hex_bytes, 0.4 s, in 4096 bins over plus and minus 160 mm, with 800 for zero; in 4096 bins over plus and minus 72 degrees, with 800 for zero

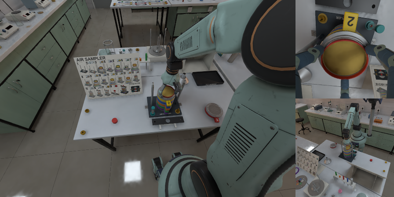R 116 495 392, -1 100 0, -96 -1 29, 84, tips 0 -50 147, 44 25 147, -44 25 147. Base. Head -12 56. Camera 679, 0 83 56, 100 0 0

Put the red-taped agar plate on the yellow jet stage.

7FB8018058008008004F680079E80185E8328027A3831802800800800800800
